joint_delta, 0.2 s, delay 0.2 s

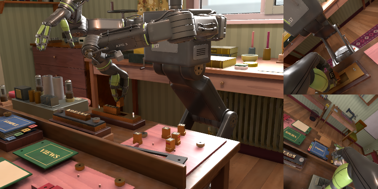R joints 93 28 -65 92 -120 98 -125, 562 -105 289, 0 0 -100, 100 0 0, 96, tips 15 -12 123, 21 106 124, 4 106 125, -13 107 122, -28 104 102. L joints 93 19 -104 76 130 -95 -116, 421 73 95, 0 0 -100, 99 16 0, 9, tips 15 -30 124, 15 -62 125, 7 -45 63, -10 -43 56, -22 -41 51. Torso joints 378. Base. Camera 1054 902 375, -65 -72 -25, -74 67 -3

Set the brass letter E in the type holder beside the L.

L472495497488481517494491t500493498i501508498m500500500r500500500l500500500 B500500500
